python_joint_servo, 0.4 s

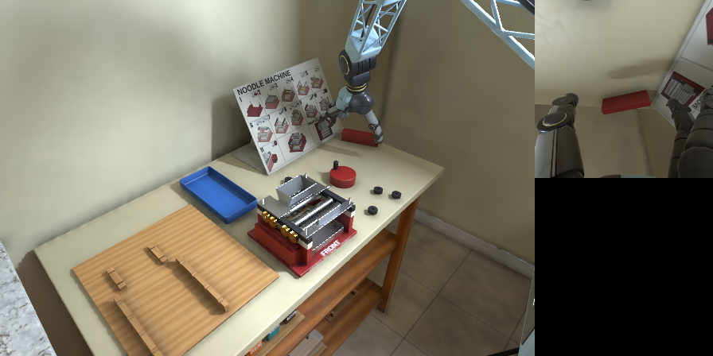R joints 16 55 -23 90 9 25 -31, 704 -469 102, 6 -32 -95, 99 -6 8, 152, tips 0 -91 176, 30 125 157, 0 89 178, -30 124 157. Torso joints 647. Base. Camera 274 587 697, 50 -64 -59, -80 -60 -3
arm.servo_j([0.275, 0.962, -0.400, 1.579, 0.164, 0.435, -0.547])
arm.gripper.move(0.152)
arm.move_thumb(0.000, -0.091, 0.176)
arm.move_index(0.030, 0.125, 0.157)
arm.move_middle(0.000, 0.089, 0.178)
arm.move_ring(-0.030, 0.124, 0.157)
torso.move(0.647)
base.move(0.000, 0.000, 0.000)

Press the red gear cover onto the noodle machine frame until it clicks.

arm.servo_j([0.295, 1.048, -0.442, 1.518, 0.021, 0.297, -0.691])
arm.move_index(0.030, 0.124, 0.157)
arm.move_middle(0.000, 0.088, 0.178)
